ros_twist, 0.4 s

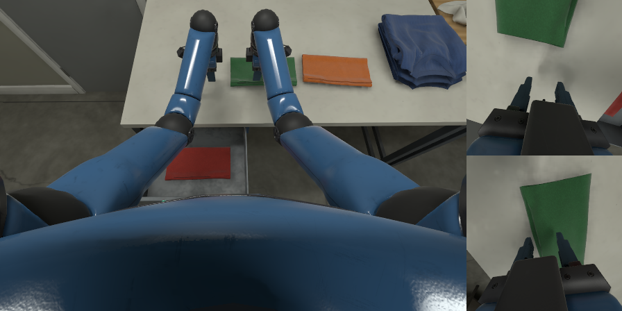R 686 -91 890, 17 0 -98, 98 2 17, 49. L 682 83 890, 17 0 -99, -99 -2 -17, 49. Base. Head 0 69. Camera 86 0 1525, 36 0 -93, 0 -100 0

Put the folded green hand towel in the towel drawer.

right_twist: {linear: {x: 0.000, y: 0.000, z: 0.000}, angular: {x: 0.00, y: 0.00, z: 0.00}}
right_gripper: {position: 0.049}
left_twist: {linear: {x: 0.000, y: 0.000, z: 0.000}, angular: {x: 0.00, y: 0.00, z: 0.00}}
left_gripper: {position: 0.049}
cmd_vel: {linear: {x: -0.002, y: -0.233}, angular: {z: -0.005}}
head: {pan: 0.00, tilt: 0.00}
